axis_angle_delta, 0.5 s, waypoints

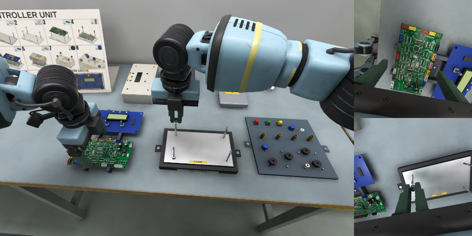R 515 31 911, 0 0 -100, -1 -100 0, 10. L 438 255 861, -1 0 -100, 100 1 -1, 104. Base. Head 4 50. Camera 197 6 1290, 64 5 -77, 7 -100 0

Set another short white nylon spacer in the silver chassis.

right position: 0.0 0.1 -0.4; rotation: 0.28 -0.16 0.95 0.5; gripper: 0.0
left position: 0.0 0.0 0.0
base: 0.0 0.0 0.0
